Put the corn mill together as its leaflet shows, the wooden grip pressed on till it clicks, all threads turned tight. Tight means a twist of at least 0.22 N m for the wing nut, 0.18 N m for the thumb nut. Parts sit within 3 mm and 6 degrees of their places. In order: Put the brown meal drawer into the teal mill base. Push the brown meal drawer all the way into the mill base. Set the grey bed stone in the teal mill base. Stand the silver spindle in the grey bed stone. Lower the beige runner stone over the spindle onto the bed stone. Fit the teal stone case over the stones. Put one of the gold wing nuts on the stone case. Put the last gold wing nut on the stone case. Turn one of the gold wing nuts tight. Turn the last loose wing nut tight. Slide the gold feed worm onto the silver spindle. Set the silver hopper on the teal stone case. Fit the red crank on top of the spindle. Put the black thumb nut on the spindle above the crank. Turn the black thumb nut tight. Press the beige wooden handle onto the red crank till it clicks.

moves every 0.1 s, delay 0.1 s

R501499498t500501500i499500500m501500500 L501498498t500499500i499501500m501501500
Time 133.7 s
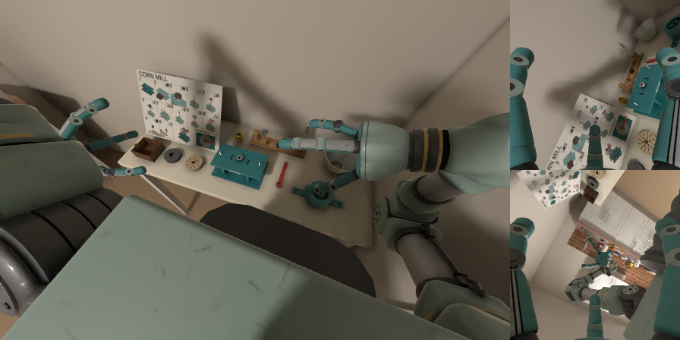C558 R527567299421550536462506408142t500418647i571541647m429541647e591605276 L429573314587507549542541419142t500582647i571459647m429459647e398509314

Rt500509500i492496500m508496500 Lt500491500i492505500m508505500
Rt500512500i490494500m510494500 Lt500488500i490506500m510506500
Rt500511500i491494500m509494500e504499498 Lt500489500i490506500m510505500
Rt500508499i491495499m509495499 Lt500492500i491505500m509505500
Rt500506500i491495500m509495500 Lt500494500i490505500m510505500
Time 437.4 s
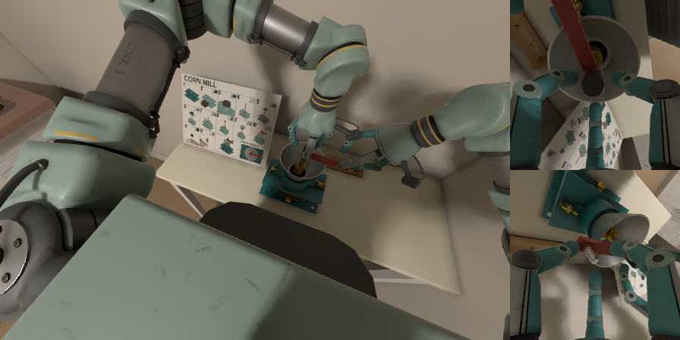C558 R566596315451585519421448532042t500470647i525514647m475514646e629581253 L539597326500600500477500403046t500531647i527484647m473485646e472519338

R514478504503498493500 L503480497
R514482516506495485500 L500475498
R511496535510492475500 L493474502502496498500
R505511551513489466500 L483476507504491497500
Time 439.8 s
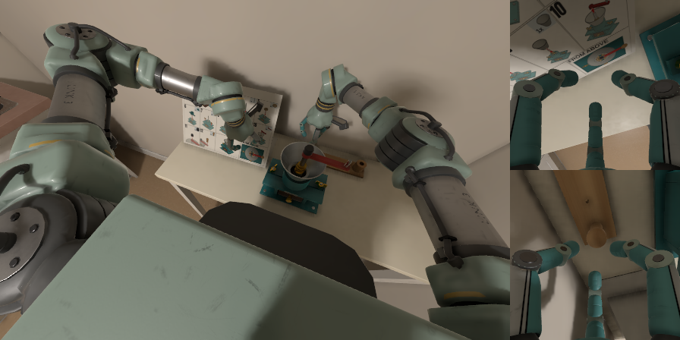C558 R560632369499600500406500466042t500470647i525514647m475514646e578565300 L493620353512595529594499467046t500531647i527484647m473485646e419543338

hold
hold
R502498496 L503498498
L504498498
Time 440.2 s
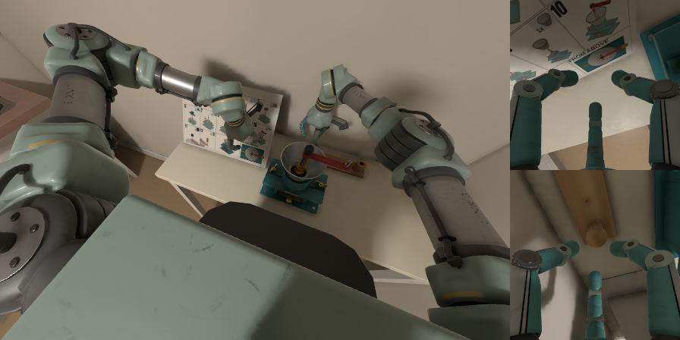C558 R560632369500600500406500466042t500470647i525514647m475514646e578565300 L493620354512595529594499467046t500531647i527484647m473485646e419543338

hold
hold
hold
hold
R501508496500499500500
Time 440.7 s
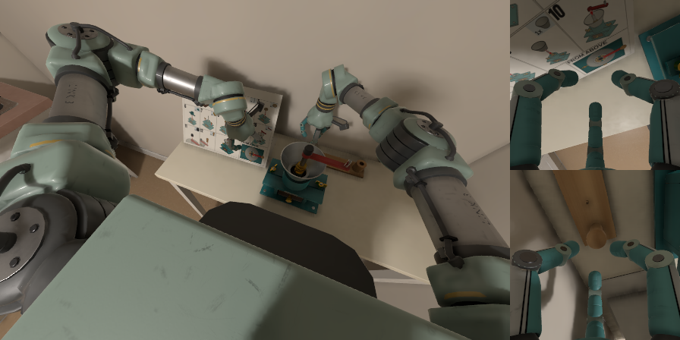C558 R561632368500600500406500466042t500470647i525514647m475514646e579565299 L494620354512595529594499467046t500531647i527484647m473485646e420543338

R502518494500499499500
R502526494
R501526495
R500524496
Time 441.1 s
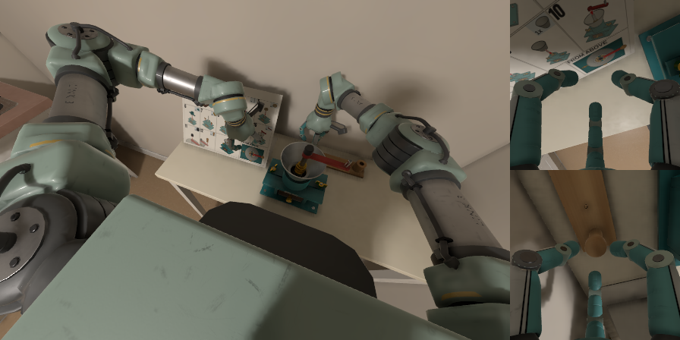C558 R561639367500600500406500465042t500470647i525514647m475514646e578569299 L494620354512595529594499467046t500531647i527484647m473485646e420543338

R500520497
R500513497
hold
hold
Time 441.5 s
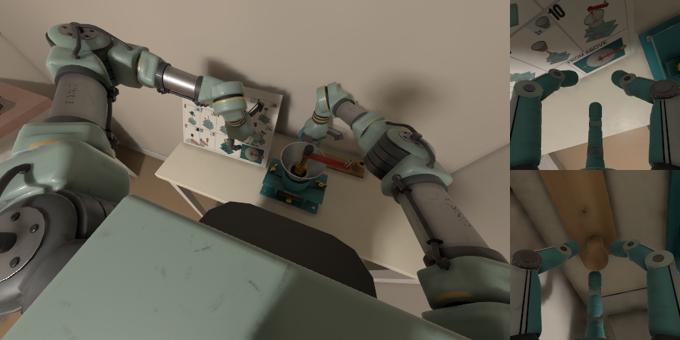C558 R561645367500600500406500465042t500470647i525514647m475514646e576573299 L494620353512595529594499467046t500531647i527484647m473485646e420543338

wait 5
R501497497
hold
hold
R500498497
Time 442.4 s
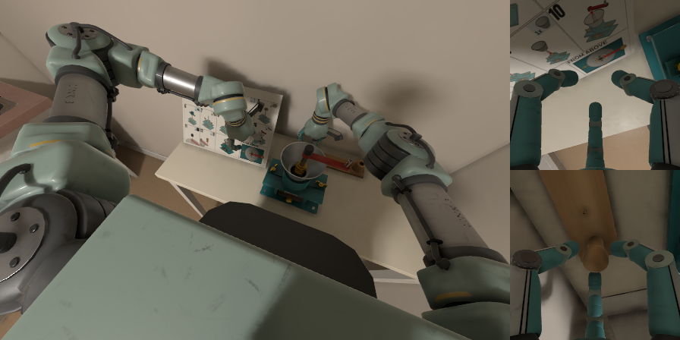C558 R561645367500600500406500465042t500470647i525514647m475514646e576573299 L494620354512595529594499467046t500531647i527484647m473485646e420543338

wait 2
Rt500506500i496498500m504498500
hold
Rt500506500i496497500m504498500
Rt500506500i496497500m504498500
Rt500506500i496497500m504498500
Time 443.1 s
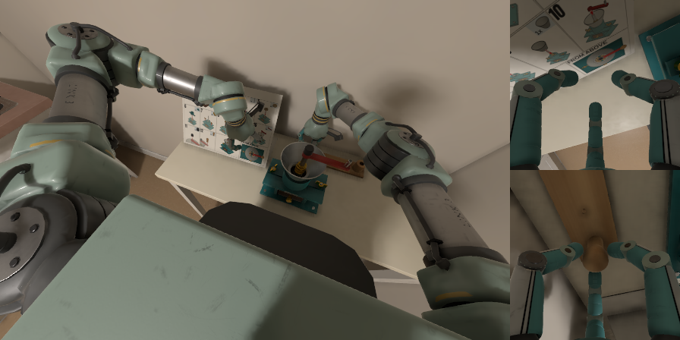C558 R561645367500600500406500465033t500477647i521512647m479512646e576573299 L494620354512595529594499467046t500531647i527484647m473485646e420543338

Rt500506500i495498500m504498500
Rt500501499i499500500m502499500
Rt500513493i484491491m515491492
Rt500525486i470482479m529483480
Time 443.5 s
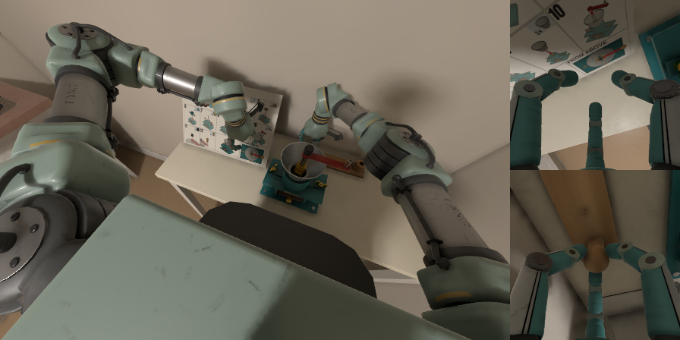C558 R561645367500600500406500465028t500480648i520512647m480512647e576572299 L494620354512595529594499467046t500531647i527484647m473485646e420543338

Rt500533479i461477467m538478468
R501494497t500527484i467480475m532481476
R500486497t500522488i472482481m527484482
R502475496
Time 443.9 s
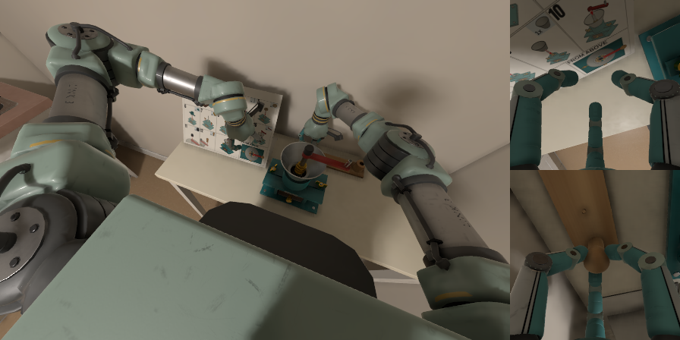C558 R561645367500600500406500465024t500482646i518511646m482511646e576572299 L494620354512595529594499467046t500531647i527484647m473485646e420543338

R503466495
R508456490
R516444485
R521436477
